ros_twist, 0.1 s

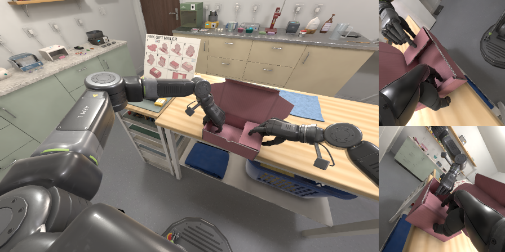R 501 -77 920, 18 40 -90, 9 90 42, 32, tips 15 14 125, 15 80 126, 7 43 74, -10 41 66, -21 39 60. L 524 120 874, 16 17 -97, 10 98 19, 29, tips 15 -16 124, 15 -77 125, 6 -44 75, -10 -40 66, -22 -39 60. Base. Head 24 44. Camera 97 33 1354, 61 29 -74, 41 -91 -3

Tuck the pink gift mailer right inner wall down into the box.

right_twist: {linear: {x: 0.001, y: 0.004, z: -0.021}, angular: {x: -0.58, y: 0.05, z: -0.01}}
right_gripper: {position: 0.032}
right_thumb: {thumb_x: 0.000, thumb_y: 0.000, thumb_z: 0.000}
right_index: {index_x: 0.009, index_y: -0.009, index_z: 0.000}
right_middle: {middle_x: 0.000, middle_y: 0.000, middle_z: 0.000}
right_ring: {ring_x: 0.000, ring_y: 0.000, ring_z: 0.000}
right_little: {little_x: 0.000, little_y: 0.000, little_z: 0.000}
left_twist: {linear: {x: 0.000, y: 0.000, z: 0.000}, angular: {x: 0.00, y: 0.00, z: 0.00}}
left_gripper: {position: 0.035}
left_thumb: {thumb_x: 0.000, thumb_y: 0.000, thumb_z: 0.000}
left_index: {index_x: 0.000, index_y: 0.000, index_z: 0.000}
left_middle: {middle_x: 0.000, middle_y: 0.000, middle_z: 0.000}
left_ring: {ring_x: 0.000, ring_y: 0.000, ring_z: 0.000}
left_little: {little_x: 0.000, little_y: 0.000, little_z: 0.000}
cmd_vel: {linear: {x: 0.000, y: 0.000}, angular: {z: 0.00}}
head: {pan: 0.00, tilt: 0.00}
